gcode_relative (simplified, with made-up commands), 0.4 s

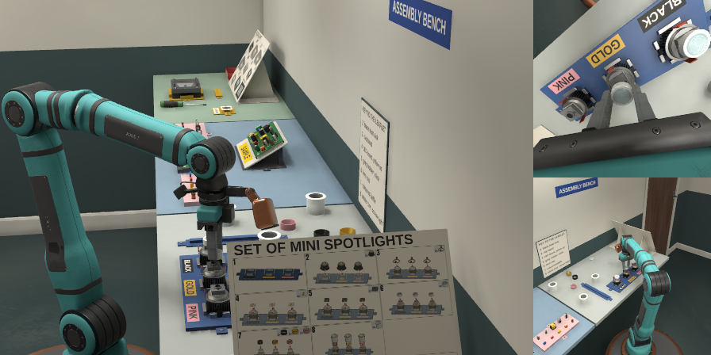R 355 -278 99, 0 0 -100, 41 91 0, 32. Base. Camera 118 -1952 858, 20 92 -33, 98 -21 -1

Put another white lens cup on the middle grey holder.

G91 G1 X-0.3 Y-0.8 Z-0.7 A0.0 B0.0 C0.0 S26.2
